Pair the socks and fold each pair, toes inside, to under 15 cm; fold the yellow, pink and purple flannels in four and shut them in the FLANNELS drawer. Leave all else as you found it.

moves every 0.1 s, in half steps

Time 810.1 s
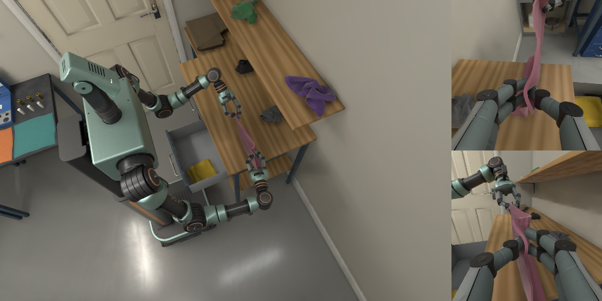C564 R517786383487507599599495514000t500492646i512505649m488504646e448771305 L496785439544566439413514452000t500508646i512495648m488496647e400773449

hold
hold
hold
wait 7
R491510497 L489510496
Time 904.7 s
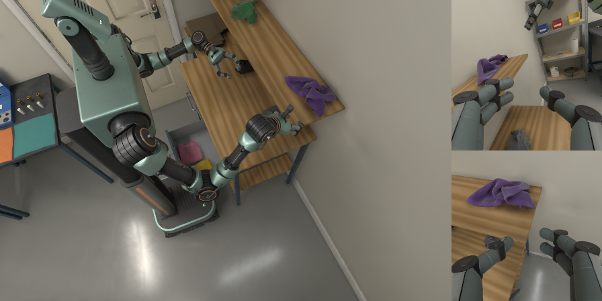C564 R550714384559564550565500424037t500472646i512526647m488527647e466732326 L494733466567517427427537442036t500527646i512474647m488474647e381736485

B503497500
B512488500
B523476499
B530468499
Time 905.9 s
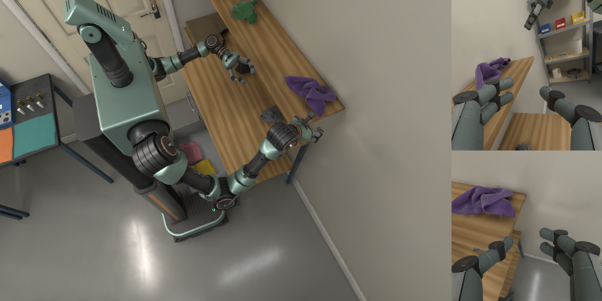C564 R567713375559564549565499424037t500472646i512526647m488527647e485732317 L512732458566517427427537442036t500527646i512474647m488474647e399736476

hold
hold
hold
hold
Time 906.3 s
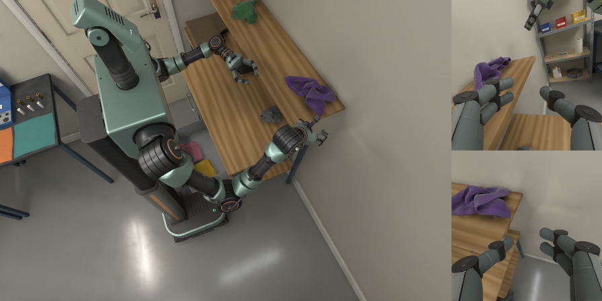C564 R570715373559564550565500424037t500472646i512526647m488527647e485732317 L515733456566518427427537442036t500527646i512474647m488474647e400736475

hold
R501500503495488492500t500495500i500506500m500505500
R511506504488474485500t500486500i500514500m500514500
R514508503488468481500t500484500i500516500m500516500
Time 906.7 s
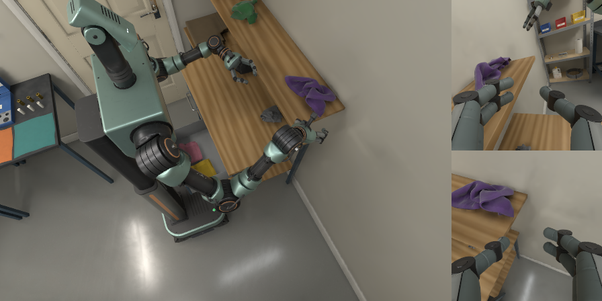C564 R571715375557563553573491432054t500464646i512534647m488535647e485732316 L514733457566517427427537442036t500527646i512474647m488474647e400736476

R511504504488470481500 L501498496
R506502507488470481500
R504500508488470481500
R504502508486470480500
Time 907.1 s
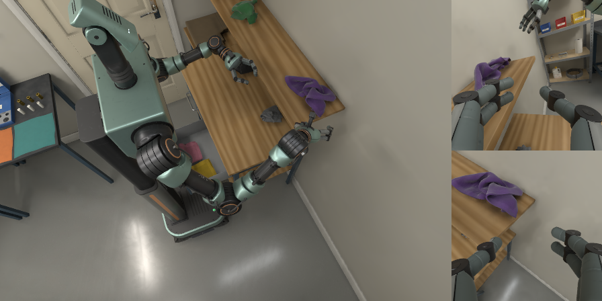C564 R573716377553560560584475451070t500456646i512543647m488543647e486731313 L514733456566517427427537442036t500527646i512474647m488474647e400736475

R506502507486470480500
R509504505488468481500
R511504506488468481500
R509504505486470480500
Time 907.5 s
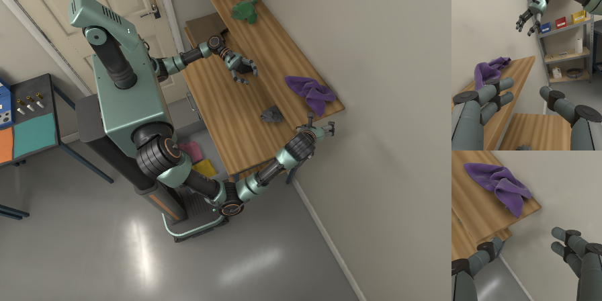C564 R575717378547559566587459474070t500456646i512543647m488543647e488729312 L514733456566517427427537442036t500527646i512474647m488474647e400736475

R506502507486470480500
R506502507486470480500
R508502507487470483500
R508504507487468483500
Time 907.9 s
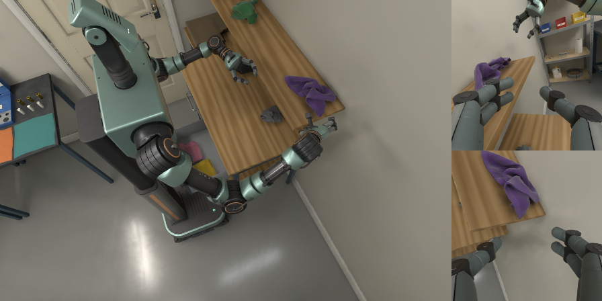C564 R577718380540560569584445498070t500456646i512543647m488543647e491727314 L514733456566517427427537442036t500527646i512474647m488474647e400736475

R508502507488470481500
R508504507486470480500
R508504507486470480500
R508508512491470479500
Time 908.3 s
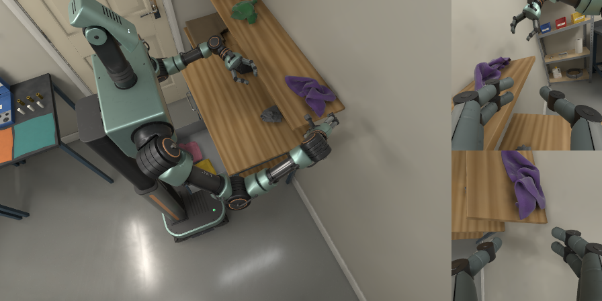C564 R579720382533561572573435522070t500456646i512543647m488543647e494725316 L514733456566517427427537442036t500527646i512474647m488474647e400736475

R509514516496470477500
R511518517498470476500
R511520517498470476500
R511520517498470478500
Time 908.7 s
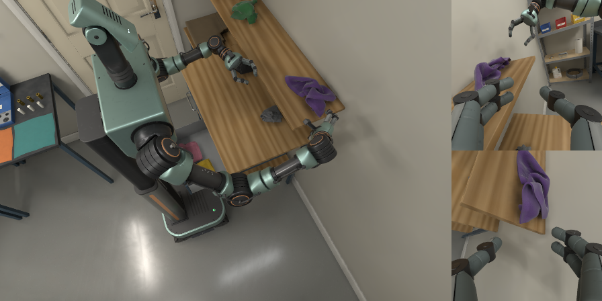C564 R581724386526557578554425537070t500456646i512543647m488543647e496724319 L514733456566517427427537442036t500527646i512474647m488474647e400736475

R511520517498470478500
R513518517498470476500
R511518517498470476500
R511518517498470476500
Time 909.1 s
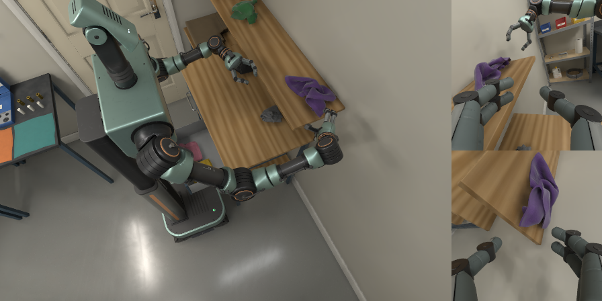C564 R584728390518555582531418548070t500456646i512543647m488543647e499721323 L514733456566517427427537442036t500527646i512474647m488474647e400736475

R511518517498470476500
R513518517496470475500
R513520517496470477500
R513518517498470478500
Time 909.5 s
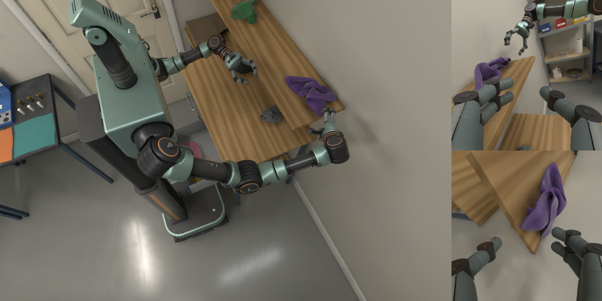C564 R587733394509554584506416554070t500456646i512543647m488543647e504716328 L514733456566517427427537442036t500527646i512474647m488474647e400736475

R510518519498470476500
R511518517498472476500
R511518517498472478500
R505514517497482486500
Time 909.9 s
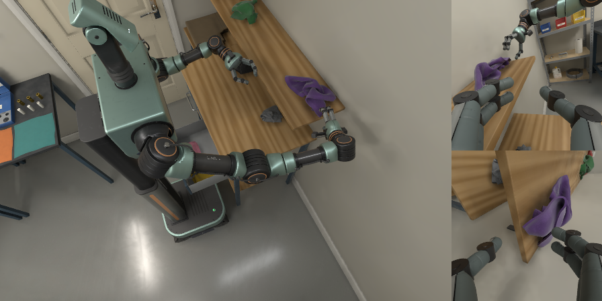C564 R590737398500554584481417553070t500456646i512543647m488543647e510706334 L514733456566517427427537442036t500527646i512474647m488474647e400736475

R496510516
R494510515
R495508513
R495508513501500498500
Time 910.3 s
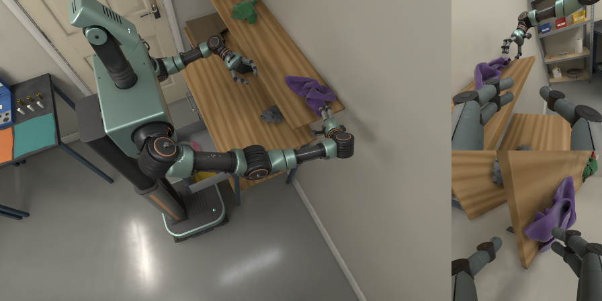C564 R590739402500555584480418554070t500456646i512543647m488543647e511704336 L514733456566517427427537442036t500527646i512474647m488474647e400736475

R496510516
R496510516
R495508513
R495504507
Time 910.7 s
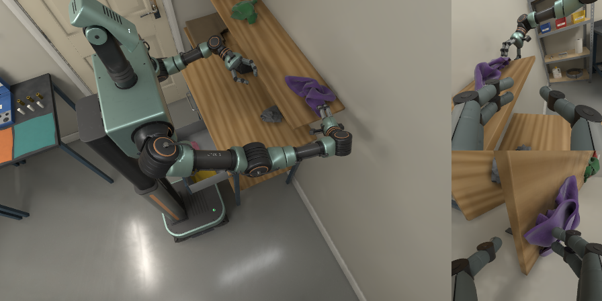C564 R589742405500555584480418554070t500456646i512543647m488543647e511703338 L514733456566517427427537442036t500527646i512474647m488474647e400736475

hold
hold
hold
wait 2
R495496496
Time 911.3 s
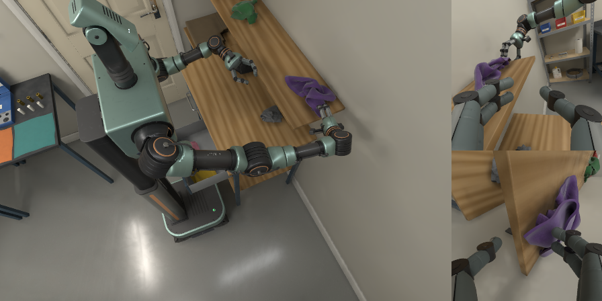C564 R590742405500555584480418554070t500456646i512543647m488543647e512702339 L514733456566517427427537442036t500527646i512474647m488474647e400736475

hold
hold
hold
R496506499
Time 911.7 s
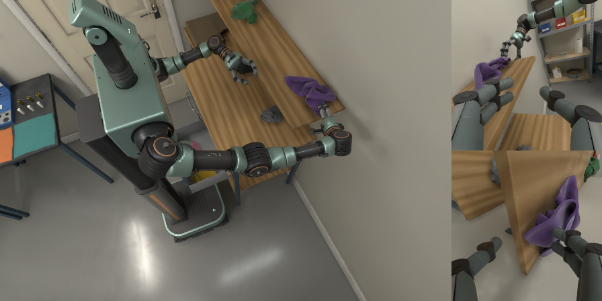C564 R589742405500555584480418554070t500456646i512543647m488543647e511703339 L514733456566517427427537442036t500527646i512474647m488474647e400736475

R497514497
R497516497
R497514497
R498514495
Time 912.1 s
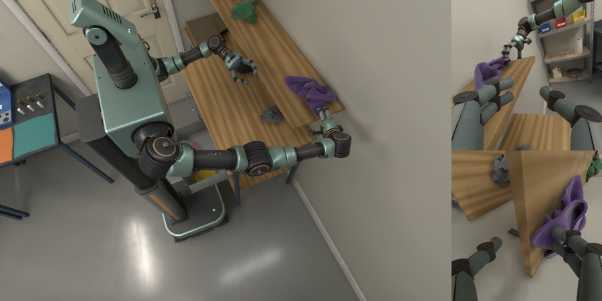C564 R590746404500555584480418553070t500456646i512543647m488543647e512701339 L514733456566517427427537442036t500527646i512474647m488474647e400736475

R498512495
R496510494
R495508496
R496508494
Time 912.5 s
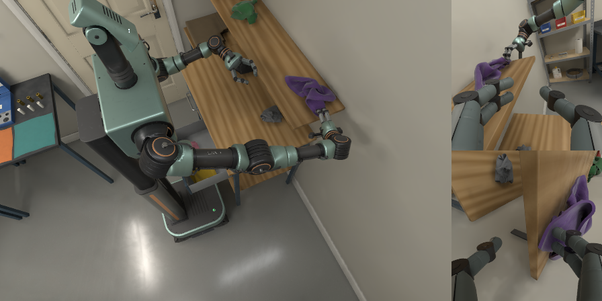C564 R590748404500555584480418553071t500456646i512543647m488543647e514698339 L514733456566517427427537442036t500527646i512474647m488474647e400736475

R496506494
R497504490
R497502486e511470500
R497498484i500497500
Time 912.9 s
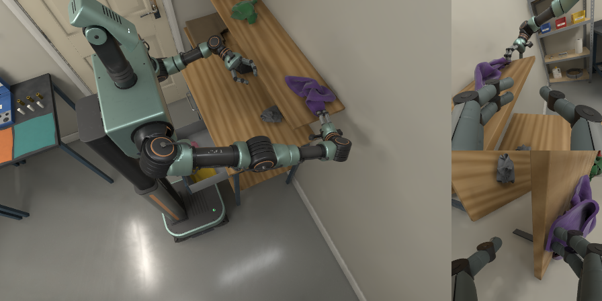C564 R591750402500554584480418553072t500456646i512546647m488544647e516693339 L514733456566517427427537442036t500527646i512474647m488474647e400736475

R497496484
R497496484i500496500
R497496486e503486497
Ri500496500e504484500
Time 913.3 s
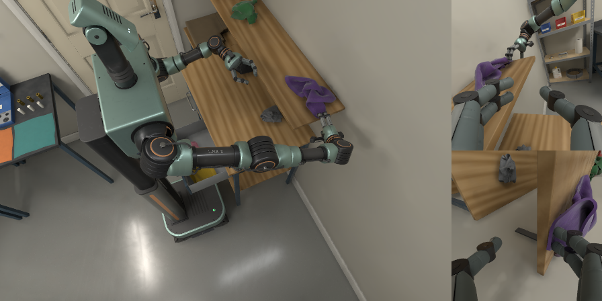C564 R591750400500555584480418553072t500456646i512545647m488544647e517691338 L514733456566517427427537442036t500527646i512474647m488474647e400736475

R493496495
Ri500496500
Ri500496499
Rt500504500i500494500m500496500
R494492498t500505500m500495500
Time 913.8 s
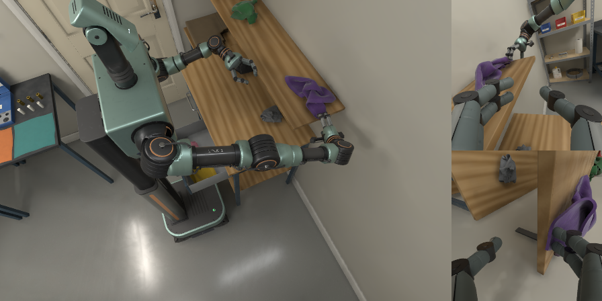C564 R591750399500555584480418553070t500456646i512543646m488543647e517690338 L514733456566517427427537442036t500527646i512474647m488474647e400736476

R496488499m500495500
R497484501t500504500i500495500m500496500e491530497
R494484500i500498500e479560492
R489484500t500509498i500494499m500493499
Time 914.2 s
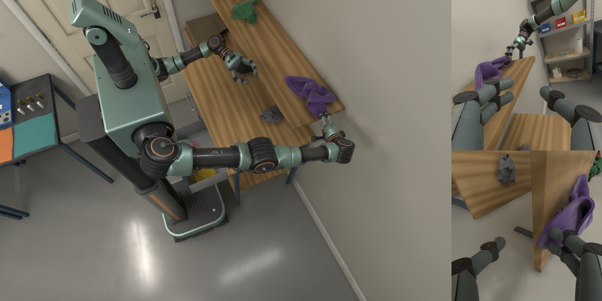C564 R592748400500555584480418554060t500461646i512539647m488538647e515695338 L514733456566517427427537442036t500527646i512474647m488474647e400736476

R491482501t500501500i500498500m500499500
R492486505t500498500
R490492511
R488494515t500498500
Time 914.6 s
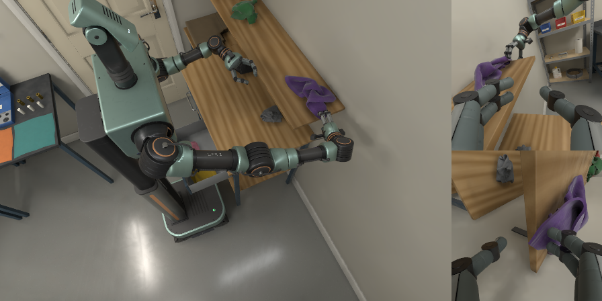C564 R591746401500555584480418554057t500462645i512537647m488536647e513700337 L514733456566517427427537442036t500527646i512474647m488474647e400736475

R491492514
R491492512
R490494511
R491500507
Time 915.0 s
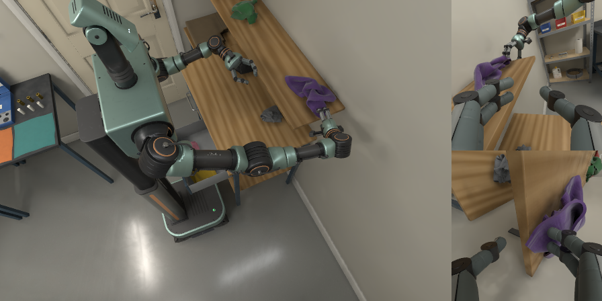C564 R590745404500555584480418554058t500462645i512537647m488536647e512702339 L514733456566517427427537442036t500527646i512474647m488474647e400736475

R493506502
R496508499
R496510499
R496510500
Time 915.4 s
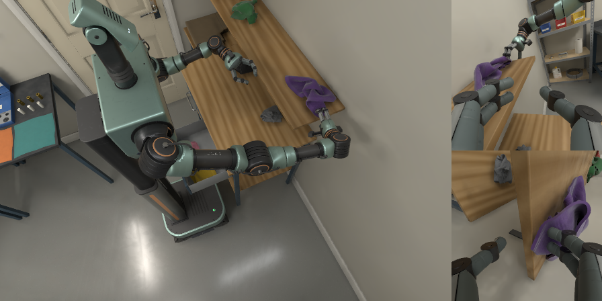C564 R590747405500555584480418553058t500462645i512537647m488537647e512701339 L514733456566517427427537442036t500527646i512474647m488474647e400736475

R494510498
R496504492
R499500487
R499498485
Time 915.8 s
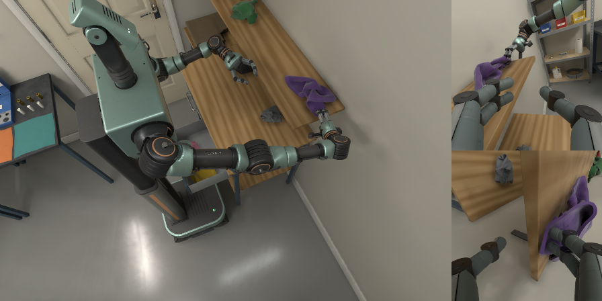C564 R590749404500555584480418553059t500462645i512538647m488537647e513699339 L514733456566517427427537442036t500527646i512474647m488474647e400736475

R500498483
R500498483
R500496483i500497499
R498496489
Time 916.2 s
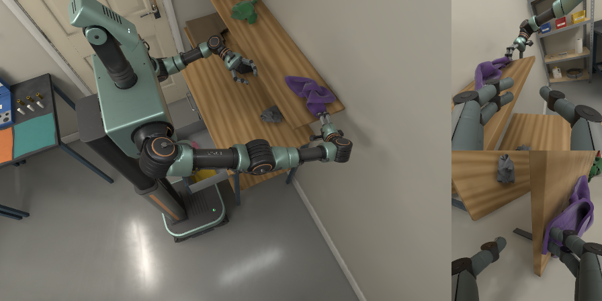C564 R591749401500555584480418553059t500462645i512539647m488537647e514697338 L514733456566517427427537442036t500527646i512474647m488474647e400736475

hold
R494498498i500497500
Ri500497500
hold
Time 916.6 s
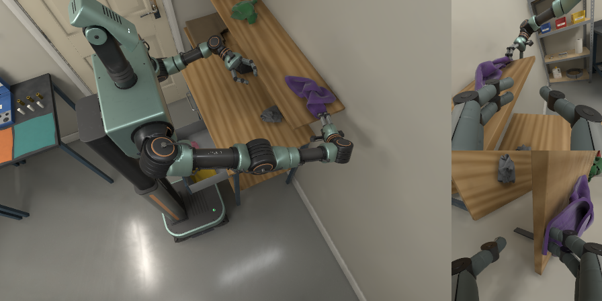C564 R591749400500555584480418553059t500462645i512538646m488537647e515696338 L514733456566517427427537442036t500527646i512474647m488474647e400736475

R494496498t500504500i500495500m500496500
R494492500t500505500m500495500
R493488502t500505500m500495500
R493488502t500505500i500495500m500495500
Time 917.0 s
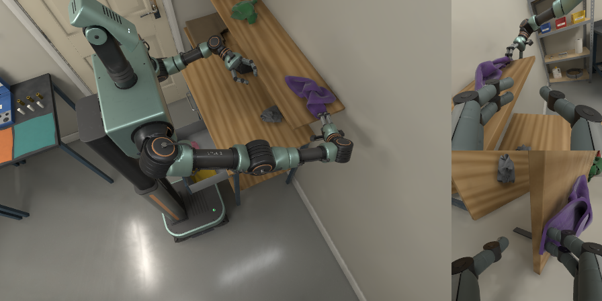C564 R591748401500555584480418554051t500466645i512535647m488533647e514698338 L514733456566517427427537442036t500527646i512474647m488474647e400736475

R494488500t500505500i500495500m500495500
R494490500t500505500i500495500m500494500
R494492500t500505500i500495500m500494500
R494490500t500505500i500495500m500494500
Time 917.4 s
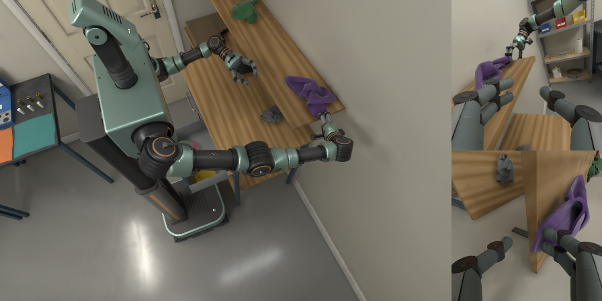C564 R591746401500555584480418554039t500472645i512530647m488527647e513699338 L514733456566517427427537442036t500527646i512474647m488474647e400736475

R494490500t500505500i500495500m500494500
R494490500t500505500i500495500m500494500
R496490500t500505500i500495500m500494500
R496492500t500505500i500495500m500494500
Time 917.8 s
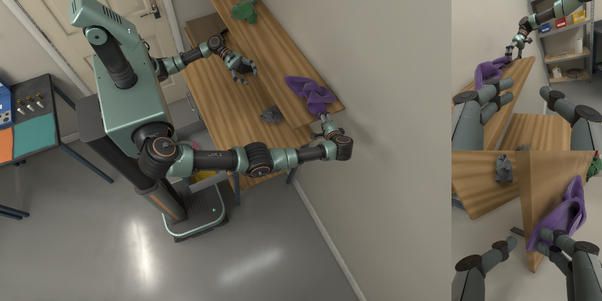C564 R591745401500555584480418554027t500478645i512524647m488520647e513700337 L514733456566517427427537442036t500527646i512474647m488474647e400736475

R494492500t500505500i500495500m500494500
R494492500t500505500i500495500m500494500
R494490500t500505500i500495500m500494500
R496490500t500505500i500495500m500494499
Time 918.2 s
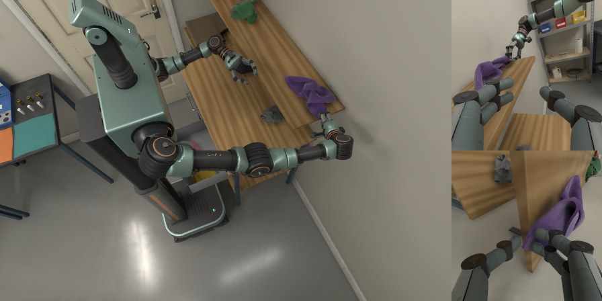C564 R590744402500555584480418554015t500484645i512518647m488513647e512701337 L514733456566517427427537442036t500527646i512474647m488474647e400736475

R496492499t500505500i500495500m500494499
R496490499t500505500i500495500m500494500
R494492498t500505500i500495500m500495500
R494494498t500505500i500495500m500495500
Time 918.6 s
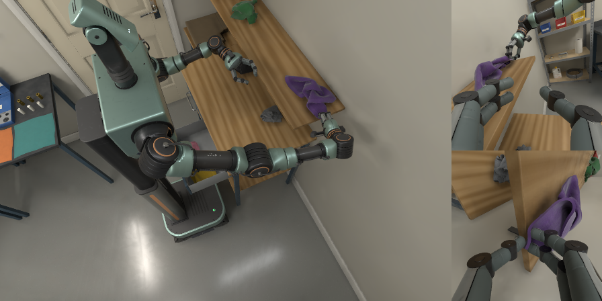C564 R590742402500555584480418554003t500490645i512513647m488507647e512702337 L514733456566517427427537442036t500527646i512474647m488474647e400736475

Rt500505500i500495500m500494500
R496496499t500506500i500494500
Rt500502499i500494499m500494499
Ri500493499m500495498
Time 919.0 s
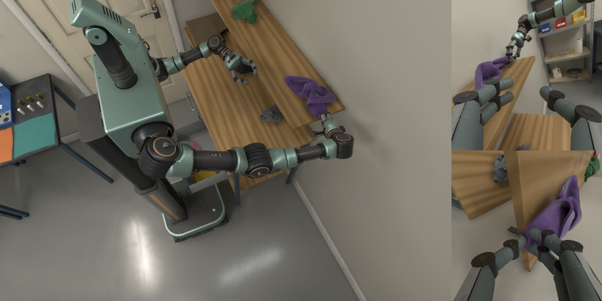C564 R590742402500555584480418554000t500490647i512509648m488506649e512702337 L514733456566517427427537442036t500527646i512474647m488474647e400736475

Ri500492499
Ri500492499m500496498
Rt500505498i500496498m500496498
Rt500513494i500490495m500489495
R496498488t500521490i500484492m500483492
R497498480t500526486i500480490m500479489
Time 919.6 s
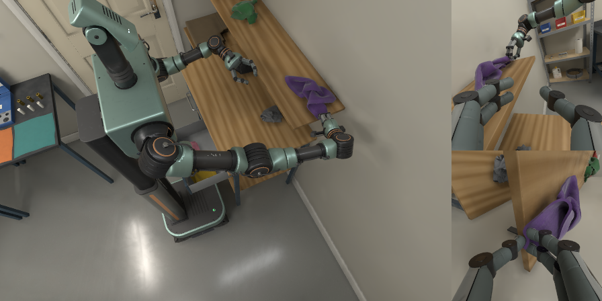C564 R590742402500555584480418554000t500491646i512506647m488503648e512702337 L514733456566517427427537442036t500527646i512474647m488474647e400736475

R497498473
R494496475
R495494473
R497494473
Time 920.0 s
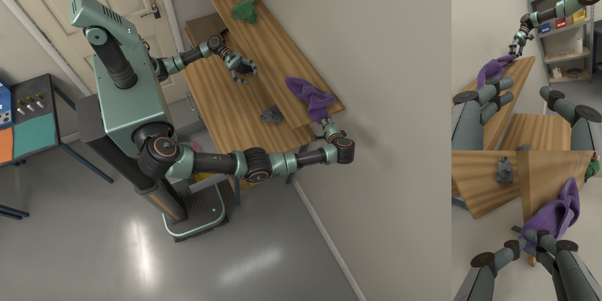C564 R590742396500555584480418554000t500493646i512504647m488503647e511704334 L514733456566517427427537442036t500527646i512474647m488474647e400736475

R498494476
R496496475
R496496475
R496498477
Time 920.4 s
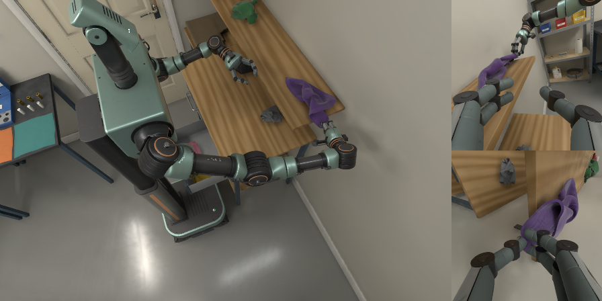C564 R591742391500555584480418554000t500493646i512504647m488503647e511705331 L514733456566517427427537442036t500527646i512474647m488474647e400736475

R497498484
hold
hold
hold
hold
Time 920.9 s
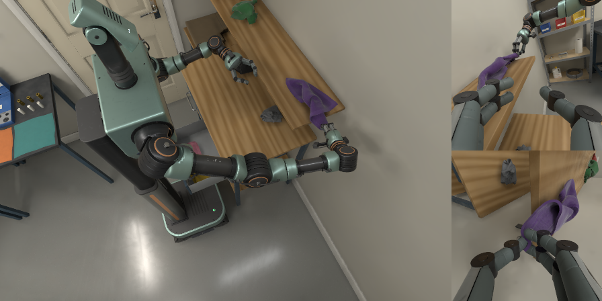C564 R591742389500555584480418554000t500493646i512504647m488503647e511705330 L514733456566517427427537442036t500527646i512474647m488474647e400736475

R491490501t500522487i500484491
R486484503t500514491i500491494m500489493
R488486504t500499498i500504499m500504498
R492490504t500489500i500513500m500515499
